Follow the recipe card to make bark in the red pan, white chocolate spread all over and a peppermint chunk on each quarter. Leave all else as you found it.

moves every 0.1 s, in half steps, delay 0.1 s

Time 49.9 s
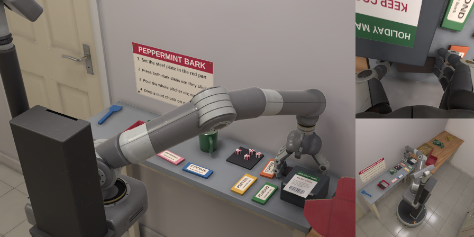C531 R598759582499600500412499548111t500432676i530566678m500566678r470566678e521661528

Rt500507500m500495500r500495500
Rt500504500i500495500m500495500r500495500
Ri500495500m500495500r500495500
Rt500498500i500495500m500495500r500495500
Rt500503501i500499500m500498500r500498500
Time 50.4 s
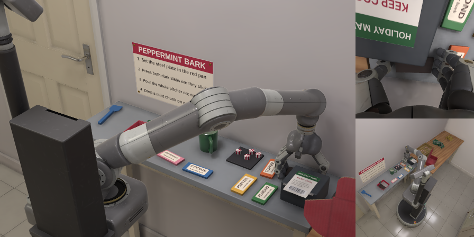C531 R598759582499600500412499548101t500435675i530558678m500560678r470560678e521661528

Rt500509501i500499500m500497500r500497500
Rt500514501i500497500m500495500r500495500
Rt500513501
Rt500514500i500494500m500491500r500492500
Rt500514500r500491500
Ri500497500m500490500
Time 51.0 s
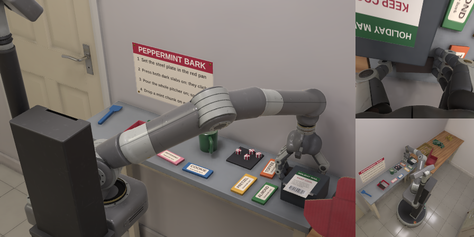C531 R598759582499600500412499548099t500438676i530556678m500560678r470560678e521661528

Rt500509500i500502500m500492500r500493500
R500502500504500505500t500505500i500504500m500494500r500494500
R500498500505500509500
R501492497509500514500i500499500r500495500
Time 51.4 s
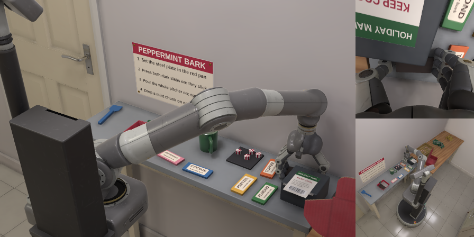C531 R598758582497600502412497548099t500437676i530556678m500560678r470560678e521661528

R503488497511500517500
R504492499507500514500
hold
R498500501m500495500
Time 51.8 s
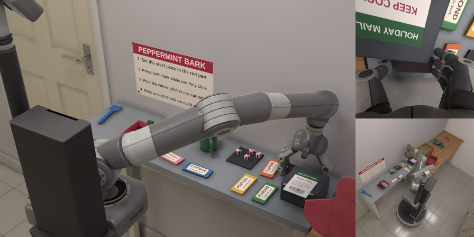C531 R598756581488599507413486547099t500437676i530555678m500559678r470559678e523665529

hold
R498500501
R489498504499502498500
R477494507499504496500e487482483
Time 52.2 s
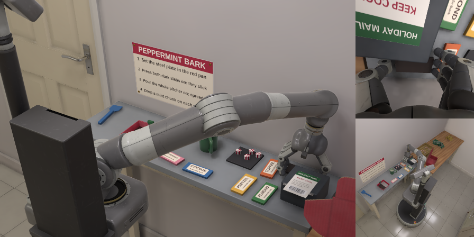C531 R598756582488599507413486547099t500437676i530555678m500559678r470559678e523665529

R469492507499504498500
R468494506499504498500
R466498506499504498500
R469500507499504498500
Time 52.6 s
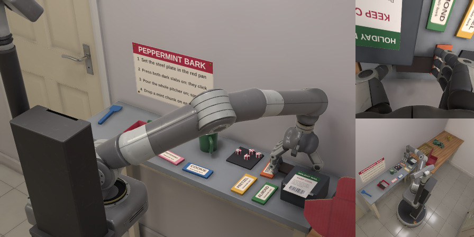C531 R591756583490599506414489550099t500437676i530555678m500559678r470559678e520661525

R478504504
R488508502t500505500m500497500r500497500
R494506502t500502500m500499500r500499500
Rt500499500i500501500m500501500r500501500
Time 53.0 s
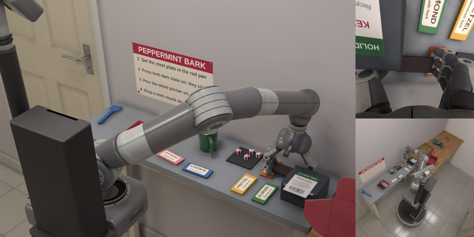C531 R587757584491599506415489551100t500437676i530555678m500560678r470560678e518657524

Rt500498500i500503500m500502500r500502500
Rt500496500i500504500m500503500r500503500
Rt500495500i500505500m500505500r500505500
Rt500495500i500510500m500506500r500506500
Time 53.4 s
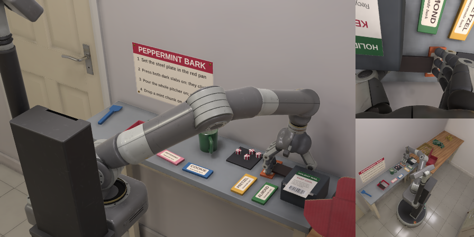C531 R587757584491599506415489551105t500434676i530558678m500562678r470562678e518657524

Rt500497500i500508500m500504500r500504500
Rt500499500
hold
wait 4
R495480510499502498500t500510500i500491500m500491500r500491500
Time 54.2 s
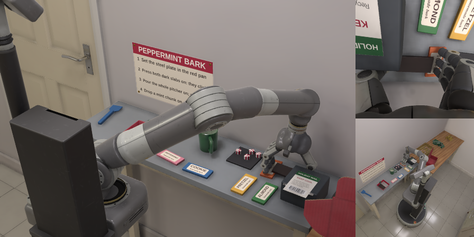C531 R587757584491599506415489551112t500431676i530566678m500566678r470566678e518658524

R490458525497506497500t500514500i500488500m500487500r500487500
R474454540493516494500i500488500m500487500r500487500
R462462546492526490500i500488500m500487500r500487500
R463472537492532490500i500488500m500487500r500488500
